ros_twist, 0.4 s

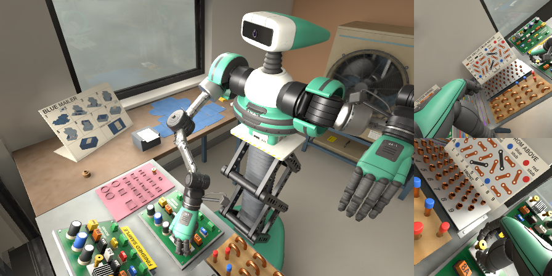R 524 98 55, 0 0 -100, 93 38 0, 20, tips 13 31 123, 24 64 125, 6 67 125, -9 41 57, -22 40 51. L 297 419 394, 0 -1 -100, -100 0 0, 96, tips 15 12 123, 21 -106 124, 4 -106 125, -13 -107 122, -28 -104 102. Base. Camera 775 449 783, -56 -60 -57, -73 69 0

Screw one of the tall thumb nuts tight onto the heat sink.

right_twist: {linear: {x: 0.001, y: -0.001, z: 0.002}, angular: {x: 0.02, y: -0.01, z: 0.76}}
right_gripper: {position: 0.022}
right_thumb: {thumb_x: 0.000, thumb_y: -0.004, thumb_z: 0.003}
right_index: {index_x: 0.000, index_y: 0.000, index_z: 0.000}
right_middle: {middle_x: 0.000, middle_y: -0.005, middle_z: 0.000}
right_ring: {ring_x: 0.001, ring_y: -0.001, ring_z: 0.007}
right_little: {little_x: -0.002, little_y: 0.000, little_z: 0.007}
left_twist: {linear: {x: 0.000, y: 0.000, z: 0.000}, angular: {x: 0.00, y: 0.00, z: 0.00}}
left_gripper: {position: 0.096}
left_thumb: {thumb_x: 0.000, thumb_y: 0.000, thumb_z: 0.000}
left_index: {index_x: 0.000, index_y: 0.000, index_z: 0.000}
left_middle: {middle_x: 0.000, middle_y: 0.000, middle_z: 0.000}
left_ring: {ring_x: 0.000, ring_y: 0.000, ring_z: 0.000}
left_little: {little_x: 0.000, little_y: 0.000, little_z: 0.000}
cmd_vel: {linear: {x: 0.000, y: 0.000}, angular: {z: 0.000}}
